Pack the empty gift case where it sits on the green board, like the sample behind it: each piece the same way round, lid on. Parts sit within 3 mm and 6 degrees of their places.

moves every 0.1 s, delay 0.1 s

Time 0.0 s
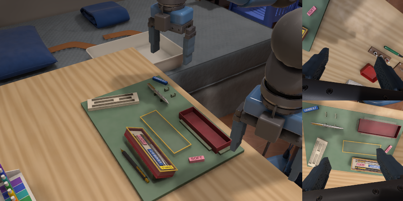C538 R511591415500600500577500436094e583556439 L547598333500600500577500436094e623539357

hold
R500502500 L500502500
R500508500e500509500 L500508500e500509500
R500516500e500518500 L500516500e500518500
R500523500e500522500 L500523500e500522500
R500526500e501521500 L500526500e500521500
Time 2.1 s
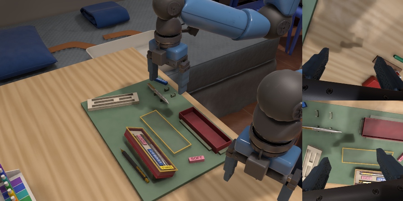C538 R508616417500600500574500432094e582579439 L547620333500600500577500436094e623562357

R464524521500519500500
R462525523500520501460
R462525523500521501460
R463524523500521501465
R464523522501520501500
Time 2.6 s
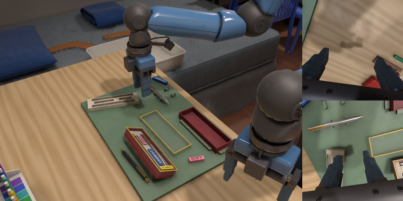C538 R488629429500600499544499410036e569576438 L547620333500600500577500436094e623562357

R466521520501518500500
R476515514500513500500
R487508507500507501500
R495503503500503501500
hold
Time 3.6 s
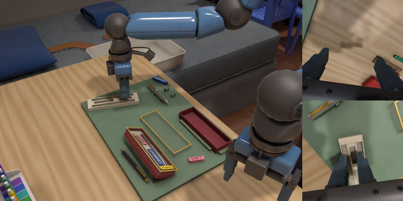C538 R475638437500600500520500402022e554571440 L547620333500600500577500436094e623562357

R501505499
R501505499
R501505499
R501505500501501500500
R500506500
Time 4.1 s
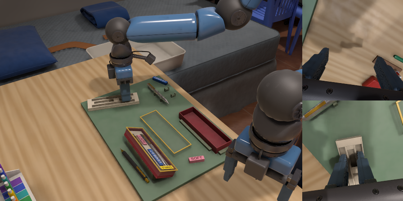C538 R475641436500600500520500402022e554571440 L547620333500600500577500436094e623562357

R500505500
R500503500
R500502500
R500501500
hold
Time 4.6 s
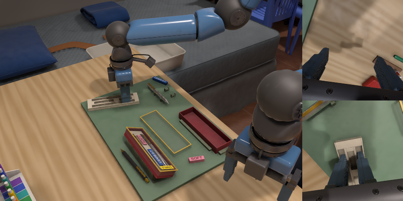C538 R475643436500600501520501402022e554571439 L547620333500600500577500436094e623562357

R500500500500500500493
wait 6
R501499500500500500493
R501499500500500500504
hold
hold
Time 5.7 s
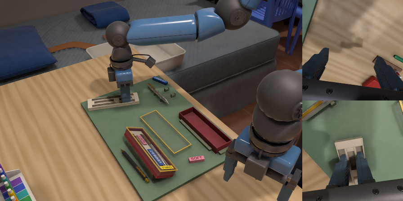C538 R475643436500600501520501402020e554571439 L547620333500600500577500436094e623562357

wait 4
R500492500
R501482500500499500500
R505472498500495500500
R511468494500489501500
R523476487501476501500
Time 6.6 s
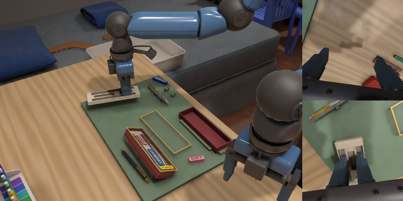C538 R477632435499600501528501404020e558573439 L547621333500600500577500436094e623562357

R536488481501463501500
R544495477501456501500
R547499474501453501500
R547501474501452502500
R547503475500453502500
